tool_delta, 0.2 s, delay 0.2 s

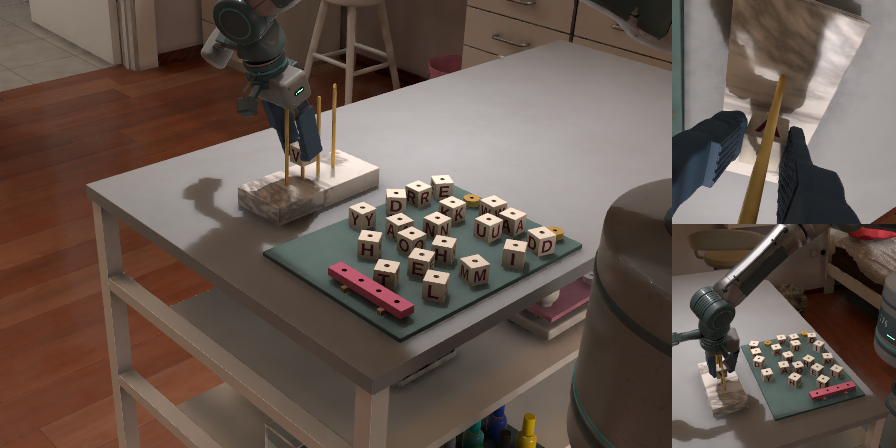R -52 589 1361, 25 93 25, -70 0 72, 30. Base. Camera 679, 1 47 88, 100 -2 0

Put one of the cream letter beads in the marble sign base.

R501500501500465500498 B500500500
